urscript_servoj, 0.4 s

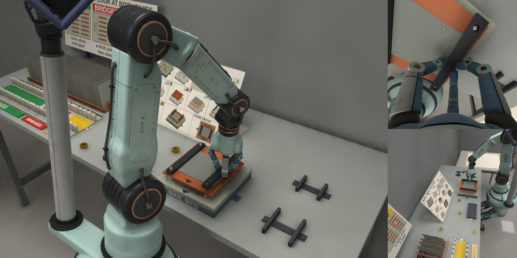R joints 15 -4 135 12 41 66, 279 -54 98, 0 9 -100, -1 -100 -9, 19, tips 0 -22 147, 11 11 144, -11 10 144. Torso joints 179. Base. Camera -472 -532 853, 65 51 -56, 60 -80 -4
servoj([0.2608, -0.0755, 2.3535, 0.2127, 0.7118, 1.1571])
rq_move(220)
set_thumb([0.000, -0.022, 0.147])
set_index([0.011, 0.011, 0.144])
set_middle([-0.011, 0.010, 0.144])
set_torso([0.179])
set_base([0.000, 0.000, 0.0000])

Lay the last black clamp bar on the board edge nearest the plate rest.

servoj([0.2585, -0.0681, 2.3537, 0.2146, 0.7043, 1.1573])
rq_move(247)
set_thumb([0.000, -0.008, 0.141])
set_index([0.005, 0.002, 0.140])
set_middle([-0.005, 0.003, 0.140])
